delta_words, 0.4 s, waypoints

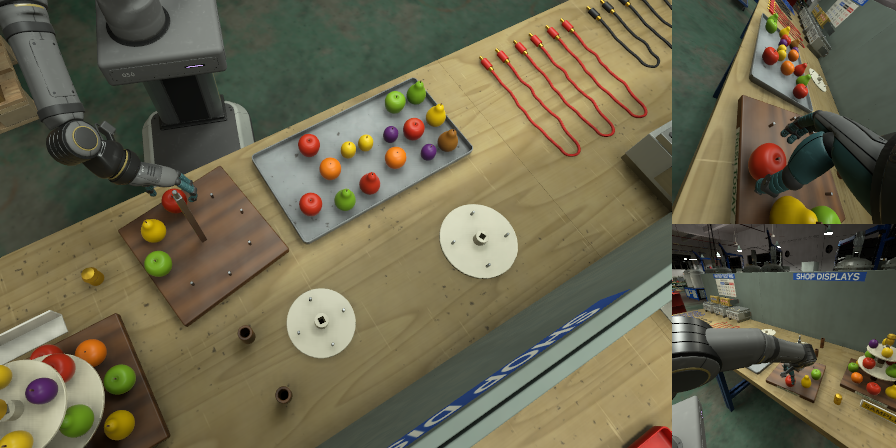R -285 832 404, -1 100 -3, 100 1 -1, 65, tips 13 0 105, 18 77 105, 3 78 106. Base. Camera 909, 6 92 38, 100 -6 0

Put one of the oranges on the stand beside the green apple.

R right 21 up 25 away 20 tipaway 1 cw 5 tipright 1 open 2t500499500i500501500m500501500
